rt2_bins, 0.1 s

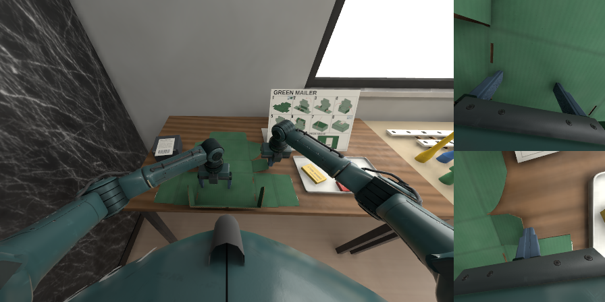R 553 -198 41, 14 -2 -99, -3 -100 1, 0. L 456 46 15, 1 0 -100, -4 -100 0, 100. Base. Head 0 45. Camera 107 0 565, 71 0 -71, 0 -100 0

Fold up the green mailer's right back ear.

0 128 131 133 137 128 128 255 128 128 128 128 128 128 22 128 128 128 128 128
